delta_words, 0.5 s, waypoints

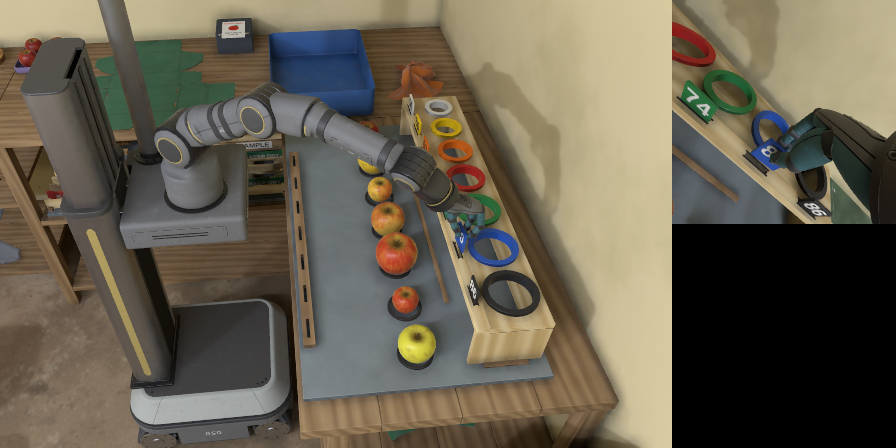R 250 849 839, 6 100 1, 99 -6 10, 1, tips 12 31 105, 18 44 106, 3 46 105. Base. Camera 1028, 0 70 71, 100 0 0

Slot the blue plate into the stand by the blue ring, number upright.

R left 2 down 13 near 1 tipaway 2 cw 3 tipright 2 close 1t501511496i499490496m500497499 B500500500
